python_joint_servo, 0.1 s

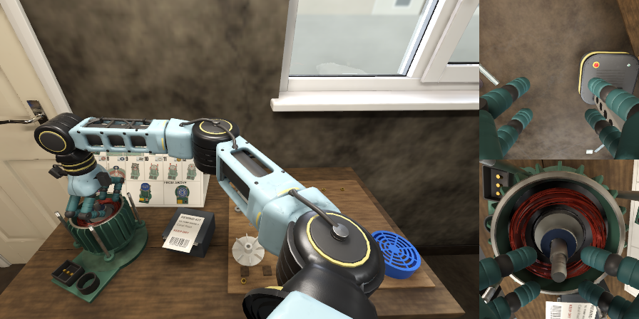R joints 93 36 -89 68 91 -94 102, 582 -241 160, 0 0 -100, 33 -94 0, 35, tips 19 -26 110, 19 26 110, -19 26 110, -19 -26 110. L joints 125 102 -98 128 -78 115 -60, 303 400 241, 0 0 -100, 0 -100 0, 56, tips 19 36 131, 19 -36 131, -19 -37 131, -19 36 131. Torso joints 618. Base. Head -62 34. Camera 95 -77 576, 39 -73 -57, -88 -47 0
right.servo_j([1.628, 0.635, -1.550, 1.186, 1.593, -1.639, 1.782])
right.gripper.move(0.035)
right.move_thumb(0.019, -0.026, 0.110)
right.move_index(0.019, 0.026, 0.110)
right.move_middle(-0.019, 0.026, 0.110)
right.move_ring(-0.019, -0.026, 0.110)
left.servo_j([2.190, 1.776, -1.706, 2.235, -1.363, 2.009, -1.053])
left.gripper.move(0.056)
left.move_thumb(0.019, 0.036, 0.131)
left.move_index(0.019, -0.036, 0.131)
left.move_middle(-0.019, -0.037, 0.131)
left.move_ring(-0.019, 0.036, 0.131)
torso.move(0.618)
base.move(0.000, 0.000, 0.000)
head.move(-1.076, 0.602)

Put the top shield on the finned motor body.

right.servo_j([1.686, 0.661, -1.520, 1.202, 1.612, -1.716, 1.776])
left.servo_j([2.190, 1.776, -1.706, 2.236, -1.363, 2.010, -1.053])
left.move_index(0.019, -0.037, 0.131)
